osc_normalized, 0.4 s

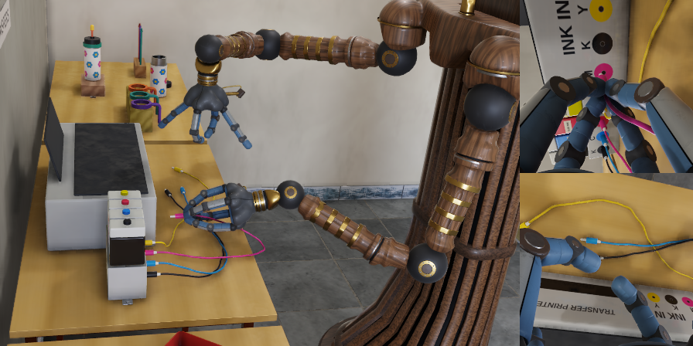R 692 -259 191, 0 0 -100, 65 76 0, 25, tips 0 -22 162, 144 0 160, 0 22 163, -146 0 157. L 787 -17 68, 95 -19 -25, -31 -66 -69, 1, tips 0 9 179, 12 -1 179, -1 -11 179, -10 -1 180. Base. Camera 1213 1594 959, -33 -85 -41, -94 32 9

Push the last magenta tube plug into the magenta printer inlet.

[0.001, -0.002, -0.001, 0.000, 0.000, 0.000, 0.74, 0.000, 0.000, 0.000, 0.000, 0.000, 0.000, 0.000, 0.000, 0.000, 0.000, 0.000, 0.000, 0.203, 0.036, -0.062, 0.004, -0.002, 0.150, 1.00, 0.000, -0.001, -0.006, -0.006, -0.001, -0.006, 0.000, 0.000, 0.000, 0.000, 0.000, -0.006, 0.000, 0.000, 0.000]
